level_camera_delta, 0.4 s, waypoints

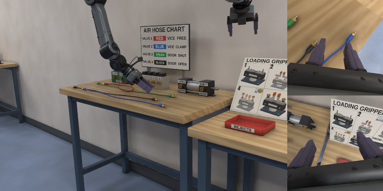R 444 24 1332, 28 75 61, 93 -6 -35, 94. L 19 296 1465, 75 65 -12, -20 5 -98, 43. Base. Camera 1230, -1 22 98, 100 4 0

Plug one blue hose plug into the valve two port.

R500500500500499500500 L506510450496513500500 B500500500
